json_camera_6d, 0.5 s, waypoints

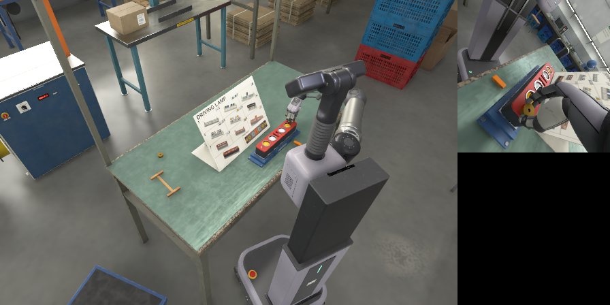R 330 -171 1548, -2 68 74, -65 55 -52, 23, tips 13 19 105, 20 53 106, 5 56 105, -8 34 56. Base. Camera 1915, 1 -68 -74
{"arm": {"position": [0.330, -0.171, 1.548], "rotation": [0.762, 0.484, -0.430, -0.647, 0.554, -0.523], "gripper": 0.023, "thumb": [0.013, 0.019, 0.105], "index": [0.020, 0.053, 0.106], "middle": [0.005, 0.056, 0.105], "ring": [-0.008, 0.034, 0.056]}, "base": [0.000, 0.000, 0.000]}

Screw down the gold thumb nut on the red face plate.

{"arm": {"position": [0.331, -0.172, 1.549], "rotation": [0.721, 0.517, -0.462, -0.693, 0.524, -0.495], "gripper": 0.005, "thumb": [0.013, 0.033, 0.102], "index": [0.019, 0.048, 0.103], "middle": [0.005, 0.050, 0.103], "ring": [-0.008, 0.034, 0.052]}, "base": [0.000, 0.000, 0.000]}
